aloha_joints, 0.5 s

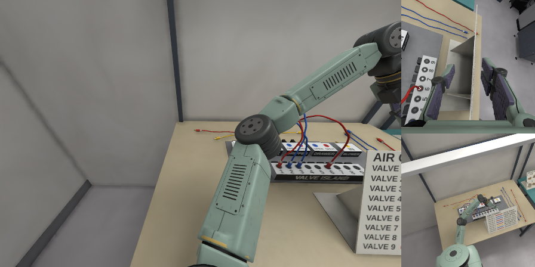R joints 19 105 57 54 71 87 -6, 586 -576 331, -28 -66 -70, -90 -8 43, 50. Torso joints 619. Base. Camera 244 3 516, 82 2 -57, 3 -100 0
[0.325, 1.836, 1.001, 0.937, 1.234, 1.516, -0.113, 0.42, 0.619, 0.000, 0.000, 0.000]

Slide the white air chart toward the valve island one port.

[0.398, 1.808, 0.999, 0.847, 1.192, 1.548, -0.056, 0.42, 0.619, 0.000, 0.000, 0.000]
